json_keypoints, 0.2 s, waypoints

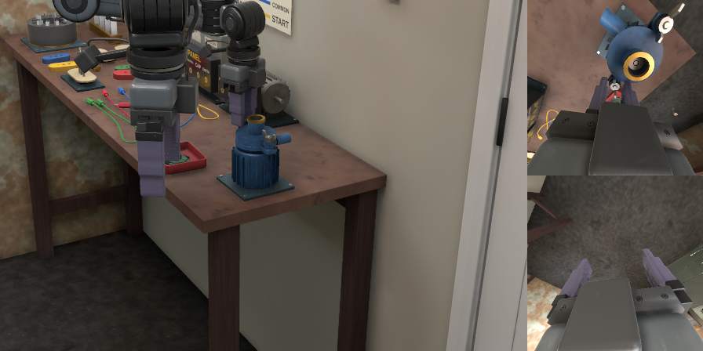R 363 -552 1175, 0 0 -100, 0 -100 0, 94. L 391 198 954, 0 0 -100, -52 -85 0, 28. Base. Camera 557 -1520 1622, -6 90 -42, 100 8 1
{"right": {"points": [362.9, -552.1, 1294.8, 362.9, -495.1, 1174.8, 362.8, -609.1, 1174.8]}, "left": {"points": [390.9, 198.1, 1073.8, 378.4, 177.5, 953.8, 403.5, 218.7, 953.8]}, "base": [0.0, 0.0, 0.000]}

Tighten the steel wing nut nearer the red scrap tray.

{"left": {"points": [390.9, 197.9, 1073.9, 378.4, 177.2, 953.8, 403.5, 218.7, 953.9]}, "base": [0.0, -0.1, 0.000]}
